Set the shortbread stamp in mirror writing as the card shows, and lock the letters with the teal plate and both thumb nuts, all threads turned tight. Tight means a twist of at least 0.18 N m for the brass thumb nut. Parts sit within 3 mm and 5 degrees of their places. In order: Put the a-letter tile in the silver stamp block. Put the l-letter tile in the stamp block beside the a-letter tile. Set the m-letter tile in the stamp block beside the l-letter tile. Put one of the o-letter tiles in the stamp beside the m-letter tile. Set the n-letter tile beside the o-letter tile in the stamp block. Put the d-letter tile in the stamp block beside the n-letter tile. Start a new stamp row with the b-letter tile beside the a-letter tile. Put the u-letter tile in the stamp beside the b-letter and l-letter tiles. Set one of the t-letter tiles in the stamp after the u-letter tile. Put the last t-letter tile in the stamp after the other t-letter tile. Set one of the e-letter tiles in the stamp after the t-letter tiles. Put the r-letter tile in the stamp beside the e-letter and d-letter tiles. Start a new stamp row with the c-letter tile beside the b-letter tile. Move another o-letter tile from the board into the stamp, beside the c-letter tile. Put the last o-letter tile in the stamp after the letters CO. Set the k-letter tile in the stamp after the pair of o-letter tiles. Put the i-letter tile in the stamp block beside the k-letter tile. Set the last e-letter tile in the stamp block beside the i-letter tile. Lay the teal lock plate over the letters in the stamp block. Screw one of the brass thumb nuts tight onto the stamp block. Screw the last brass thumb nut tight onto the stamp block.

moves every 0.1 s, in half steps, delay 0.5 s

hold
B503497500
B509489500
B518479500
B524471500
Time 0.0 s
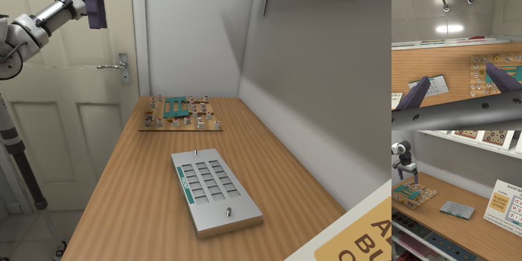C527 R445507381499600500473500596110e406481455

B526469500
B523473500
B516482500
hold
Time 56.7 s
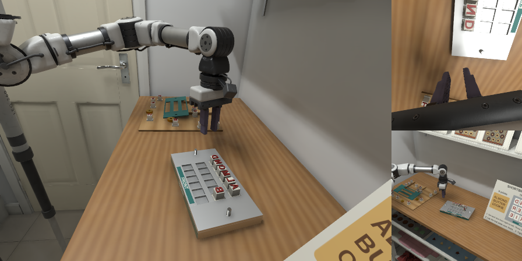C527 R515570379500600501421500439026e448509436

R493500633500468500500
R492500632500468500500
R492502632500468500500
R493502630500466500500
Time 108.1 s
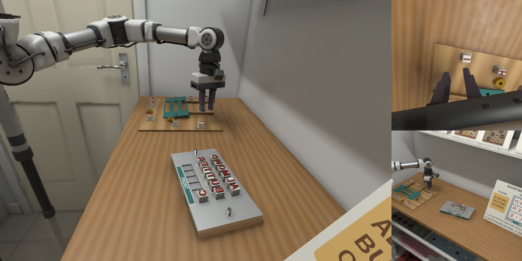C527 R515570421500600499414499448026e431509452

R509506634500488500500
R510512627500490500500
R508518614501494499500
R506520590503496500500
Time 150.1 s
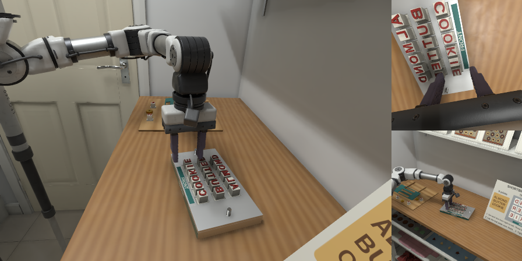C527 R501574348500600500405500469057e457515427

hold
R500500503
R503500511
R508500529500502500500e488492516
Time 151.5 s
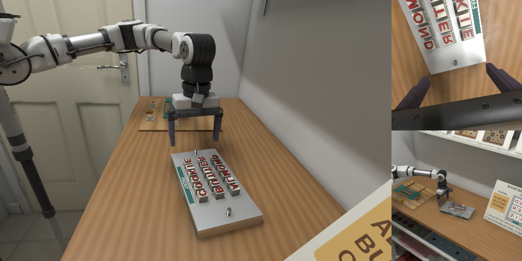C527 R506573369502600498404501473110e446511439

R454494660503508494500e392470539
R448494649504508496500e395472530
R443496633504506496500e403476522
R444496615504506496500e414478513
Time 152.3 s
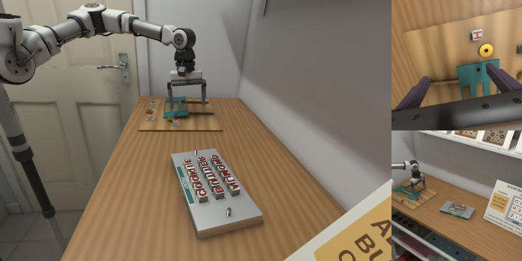C527 R496571433509600498402509485110e406500462

hold
hold
hold
R503532503e502538513
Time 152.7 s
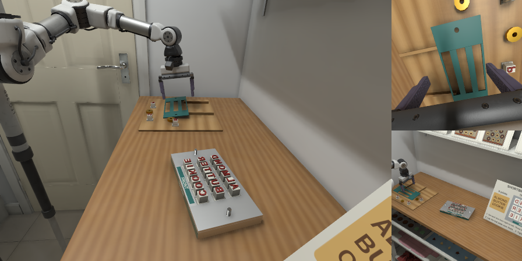C527 R486570454512599500401512489110e390496464

R506562503e506560520
R504566501
R503544500
R500524500
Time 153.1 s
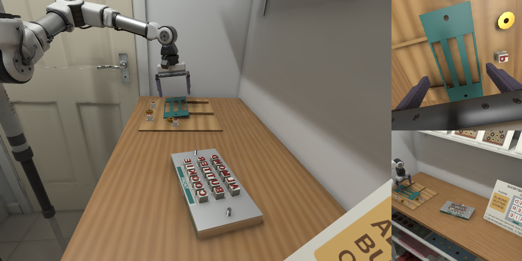C527 R483570458513599501401513490110e386495464

R500514500499498499460
R501508501499498499460
R499504501500500500460
hold
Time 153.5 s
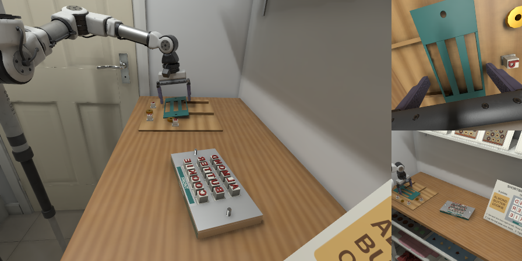C527 R484579458512599501401512490110e388504466

R500502500500500500460
R500500500500500500490
R500498500500500500490
R500480500500500500490
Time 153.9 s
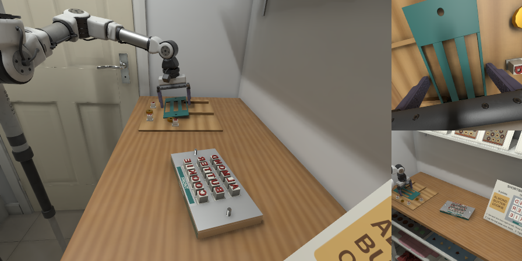C527 R484582458513599501401513489110e388505467

R501460496
R506444473
R514444442
R524458407499498501500e537492493
R530476383500496503500e555506494
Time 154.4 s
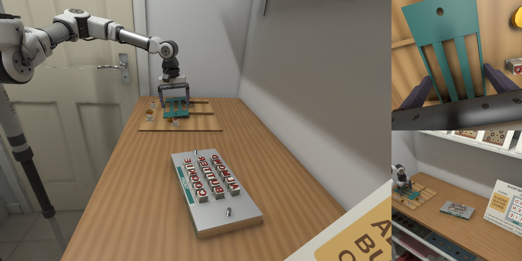C527 R483583458512599501401512489101e388505467

R533492372499494504500
R531496367499494504500
R531498367497494503500
R530498369497494503500e588504470
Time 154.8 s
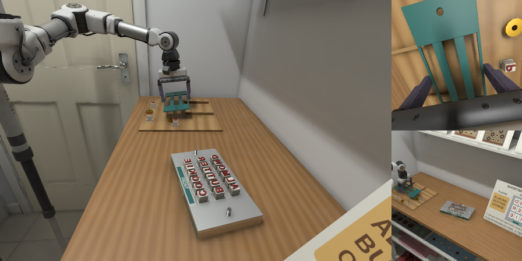C527 R485573453513599501401513489101e389500465

R531498370499494504500e595522469
R531500370499494504500e599520459
R533500369499494501500
R533500369499494501500
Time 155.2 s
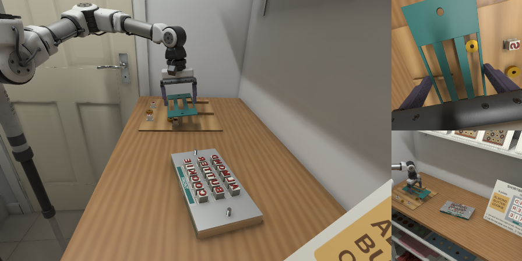C527 R491570429510600501402510485101e403500462

R531498367499494504500
R530500369499494504500
R530502369499494504500
R531502370497494503500
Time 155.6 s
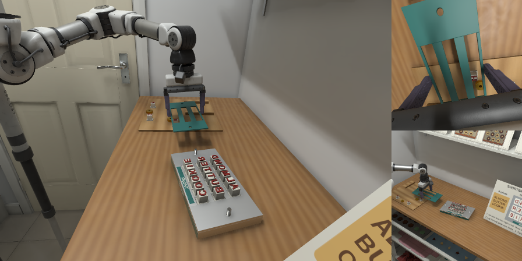C527 R498570402507600501402507481101e422502456

R530504377497494503500
R528506389500494503500
R521508407500494503500
R517510423499496501500
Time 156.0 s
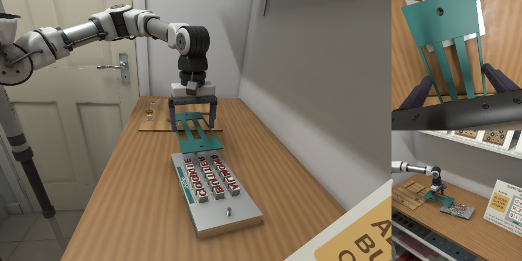C527 R504570376504600501403504476101e441501441

R512512446
R510510463499498501500
R505506480
hold
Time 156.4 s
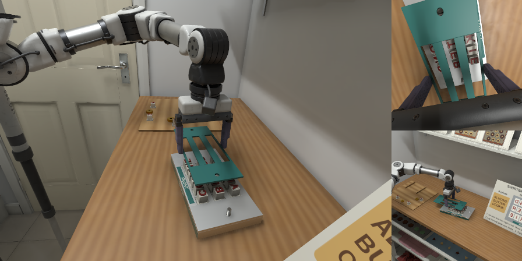C527 R511571351501600500404501472101e456503423

hold
hold
hold
R500506503501500499500
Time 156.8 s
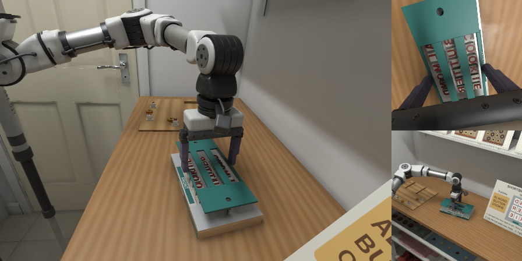C527 R514573338500600500405500470101e462505412

R500512503504498498500
R500514503
R500512500
R500510500
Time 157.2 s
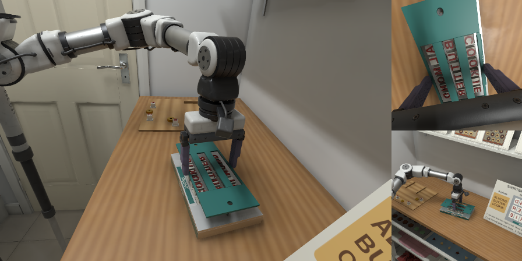C527 R514574338499600500405499469101e462506411

R500512500
R500514500
R500518500
R500518500
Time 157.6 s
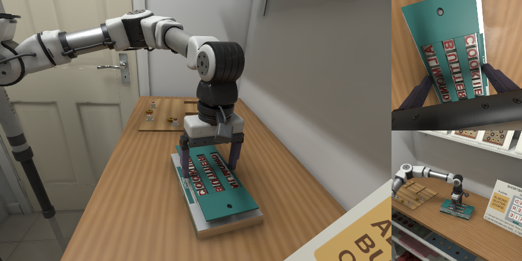C527 R514576338500600502405501469101e462506411

R500516500
hold
hold
R500506500501500499510
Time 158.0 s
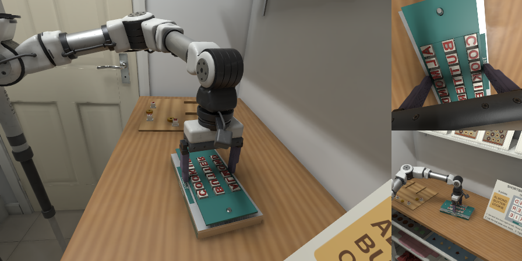C527 R514578338500600502405501469101e463507411

hold
hold
hold
hold
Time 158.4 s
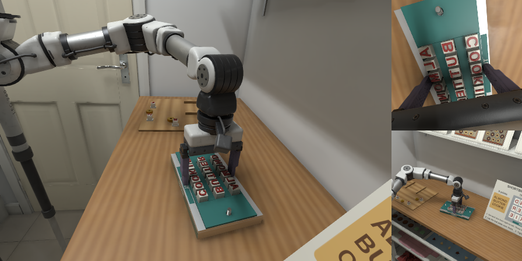C527 R514580338499600501405500469101e463509411

hold
R500492500501500499460
R500468500500500500460
R492450523500498500460
R479448560500492500500
R465464596500484500460
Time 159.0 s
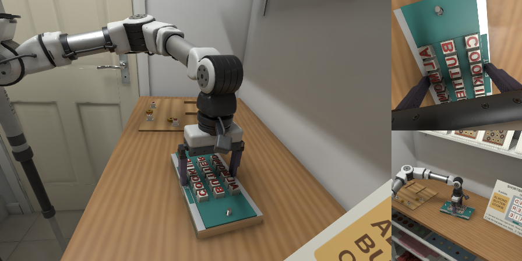C527 R514581338500600501405500469110e463509411

R460480613499476499460
R457492622500468500468
R456496623500466500500
R454498622500464500500e421504593
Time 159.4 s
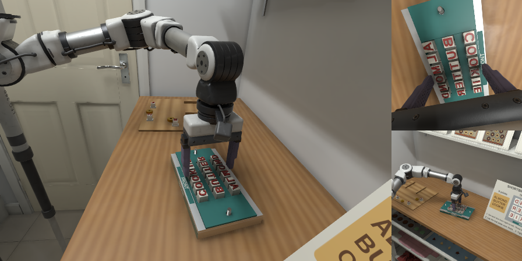C527 R513574341500600502405500468087e462506412

R454500622500464500500e418518590
R456504623499464501500e412514582
R456504623499464501500e406500571
R454506622500464500500e404498561
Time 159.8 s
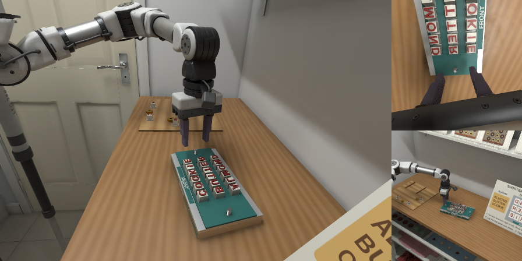C527 R504570363500600501413501451042e450500430

R454508622501464501500
R458514615500464503500
R465520602499466501500
R473524579500474500500
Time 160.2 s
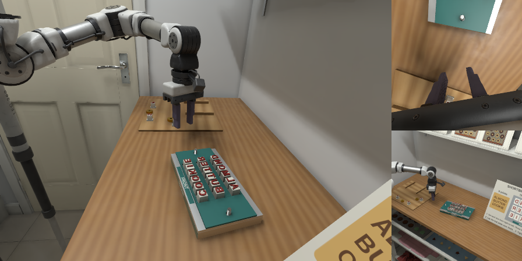C527 R495570388501600500428500431038e433502449

R479522554500482500500
R487516532501490501500
hold
R500502503
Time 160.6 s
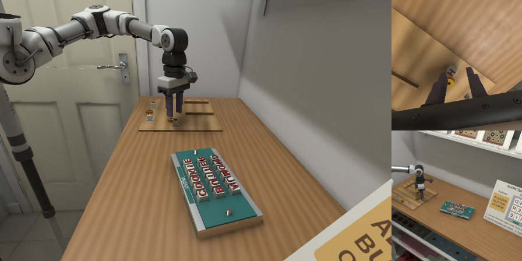C527 R486572412500600500447500415038e413501460

hold
hold
R501514499
R500528497
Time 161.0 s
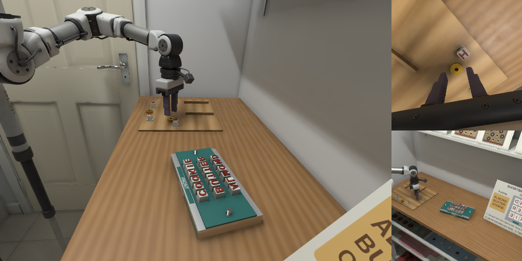C527 R482576422500600500458500409038e403503463

R500536497
R500532500
R500522500
R500514500499500499481
hold
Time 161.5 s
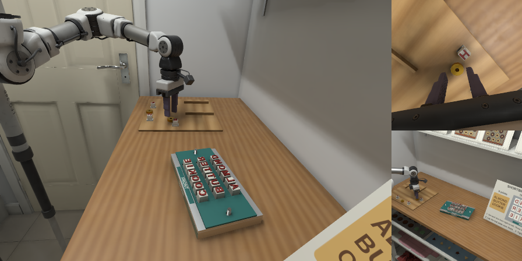C527 R482578421500600500458500409038e404503463

hold
hold
hold
hold
